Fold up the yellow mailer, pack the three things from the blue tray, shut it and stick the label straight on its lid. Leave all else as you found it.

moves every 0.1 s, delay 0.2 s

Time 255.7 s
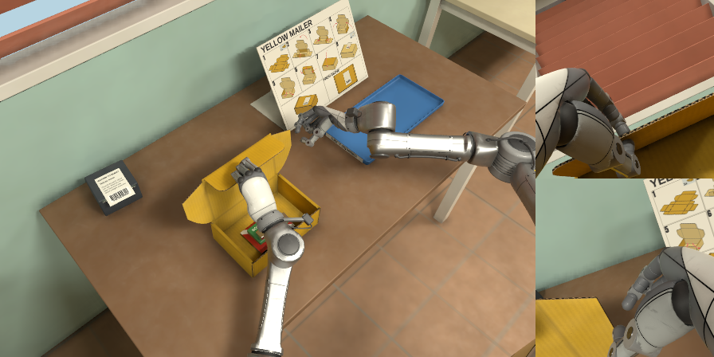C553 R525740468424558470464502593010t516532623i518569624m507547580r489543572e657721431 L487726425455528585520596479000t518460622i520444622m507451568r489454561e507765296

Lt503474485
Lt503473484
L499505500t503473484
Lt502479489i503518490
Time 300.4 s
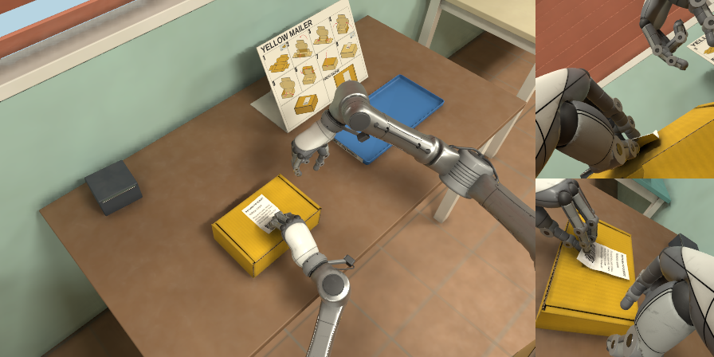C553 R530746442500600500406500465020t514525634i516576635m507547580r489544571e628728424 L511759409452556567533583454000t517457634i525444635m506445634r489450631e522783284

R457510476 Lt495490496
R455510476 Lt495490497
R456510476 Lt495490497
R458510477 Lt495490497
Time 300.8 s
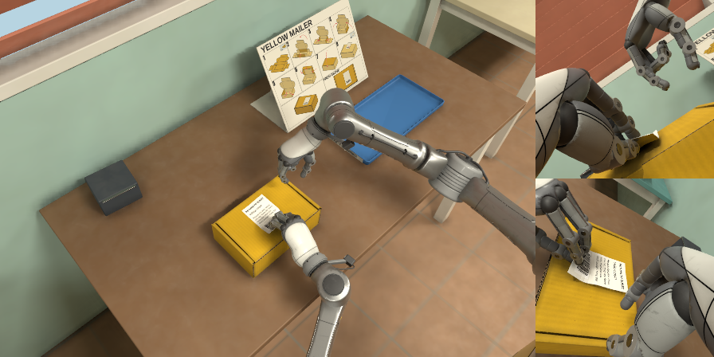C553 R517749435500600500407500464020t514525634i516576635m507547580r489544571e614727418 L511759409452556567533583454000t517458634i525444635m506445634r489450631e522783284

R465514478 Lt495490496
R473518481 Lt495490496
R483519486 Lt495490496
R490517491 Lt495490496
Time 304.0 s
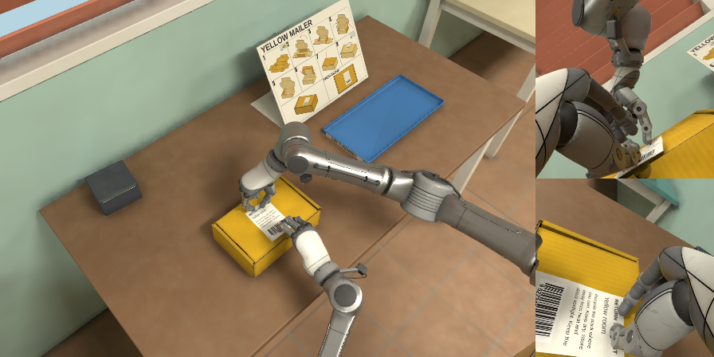C553 R496762423499600500407500464005t516536632i518565633m507547572r489545564e599728407 L518757402452556568533583454012t516464635i525436635m506436635r489435631e524786281

Ri498509502m500500503r500499503
Rm500500503
Rr500500502 L500500501e496497501
Ri499508502
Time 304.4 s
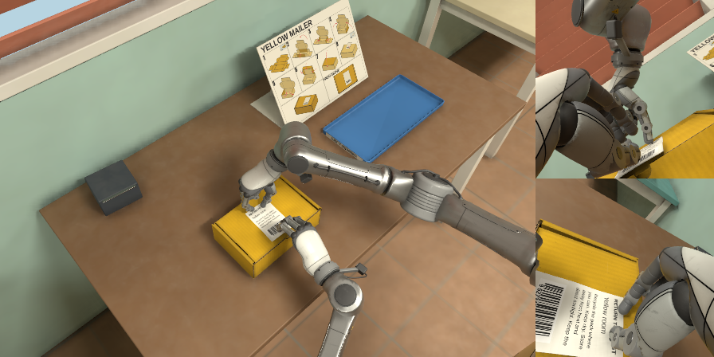C553 R496761423499600500407500464007t516534632i518567633m507547575r489544567e599728407 L518757402452556567533583454011t516463634i525436635m506436635r489435631e524786281

Rm500500501
Rr500500501
Rm500500501
R502505500 L503497496
R503500499 L508492487
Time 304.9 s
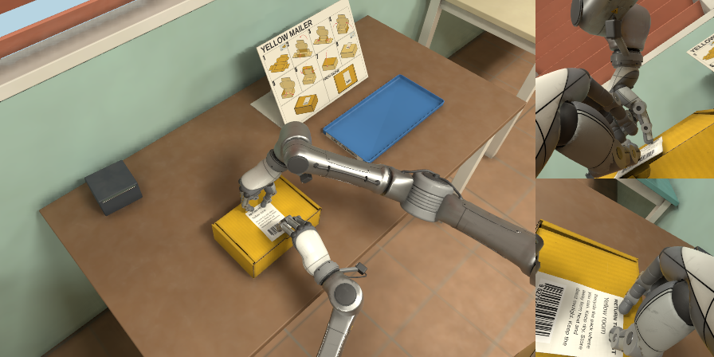C553 R496761423499600500407500465008t516533633i518568633m507547578r489544569e599728407 L517757402452556567533583454011t516463634i525436635m506436635r489435631e523785281

R504496498 L510487477
R505492497t499496501 L506482470
R506491494m500500502r500500502 L498480467500500501500e488498481
R508495490t500498500i500502500 L486479465e481493476
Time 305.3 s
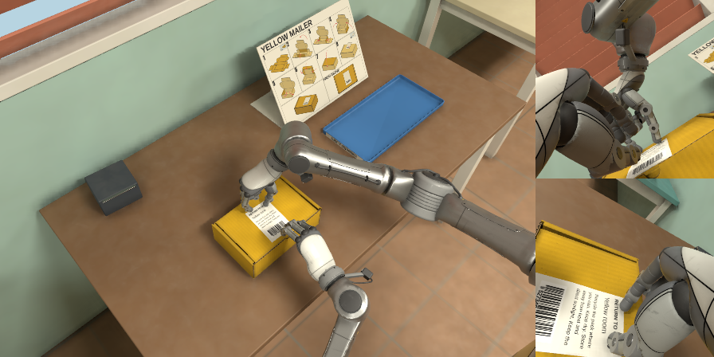C553 R497760423500600500406500465018t515527634i517575635m507547578r489544570e601729408 L520752394452556568533583454011t516463634i525436635m506436635r489435631e523786277

R510501489 L477478464e478490471
R511503489 L474477464e477488469
R509504490 L475477464e478487469
R505505494 L475478464e478485467
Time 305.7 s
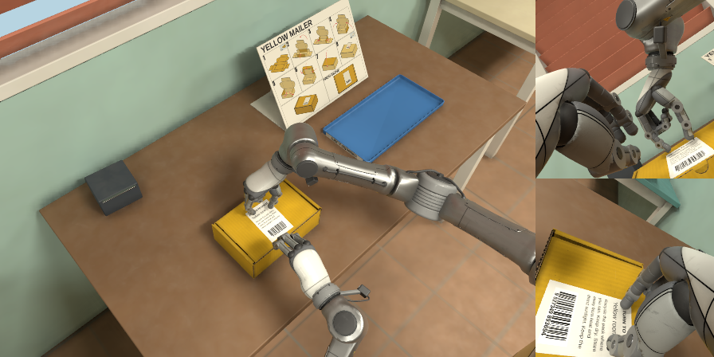C553 R500759420500600501406500465020t514525634i517577635m507547580r489544571e603731410 L513745381452556568532583454011t516463634i525436635m506436635r489435631e516784269

R502506498 L474478464e479483465
R501506499 L474478464e481481463
R502503499 L480482471e485484469
R504494497 L490490485
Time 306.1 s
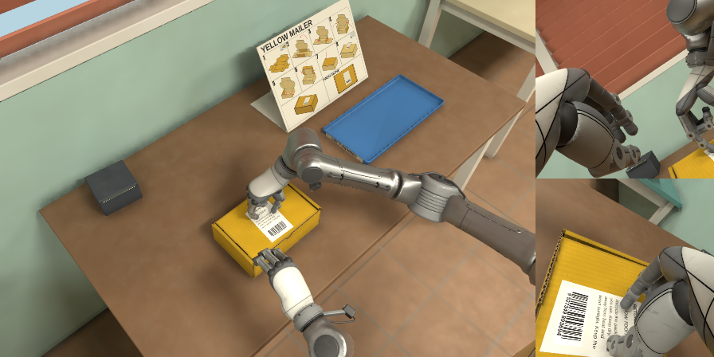C553 R501761418499600500406500465020t514525634i517576635m507547580r489544571e606734410 L502735366452556568532583454011t516463634i525436635m506436635r489435631e507777255

R508491492i500500501
R514495485
R515504484
R509510490
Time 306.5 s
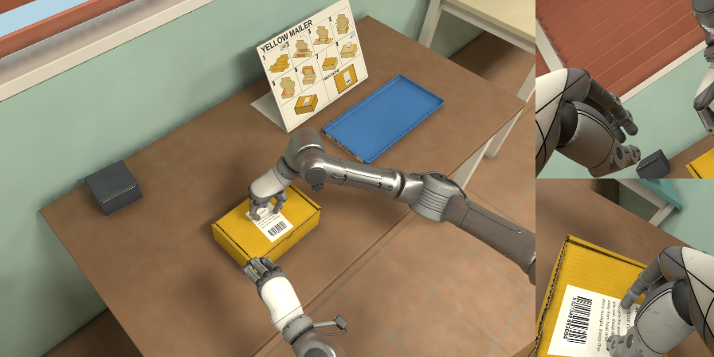C553 R504760414500600500406500465021t514525634i517577636m507547580r489544571e609736412 L498732360452556568532583454011t516463634i525436635m506436635r489435631e503773246

R504506496
R503495497
R507491492
R513495485
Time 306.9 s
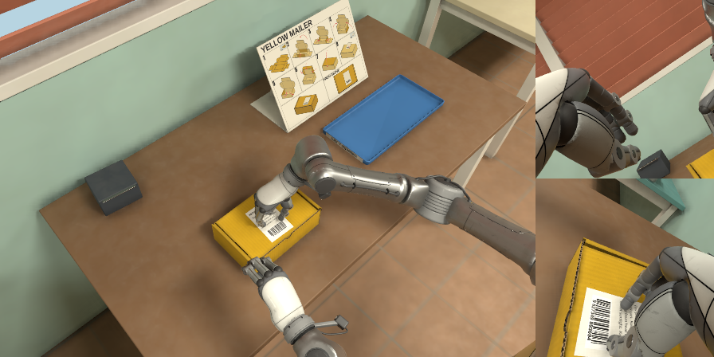C553 R506761411500600500406500465021t514525634i516577636m507547580r489544571e611739412 L498732360452556568532583454011t516463634i525436635m506436635r489435631e503773246

R515504484 L502498499
R509510491
R503510497
hold
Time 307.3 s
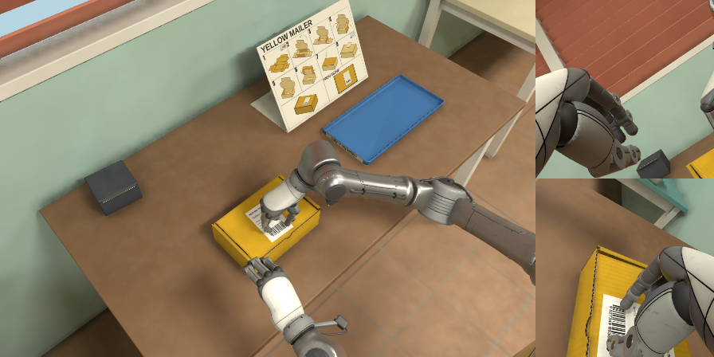C553 R511761406499600501406500465020t514525634i516576636m507547580r489544571e615742413 L498732360452556568532583454011t516463634i525436635m506436635r489435631e503773246

Ri500501500
hold
hold
R505489502t500497500i500504500 Lt500503500i500497500m500497500r500497500
R511473505t499492500i500509500 Lt499506500i500493500m500493500r500494500
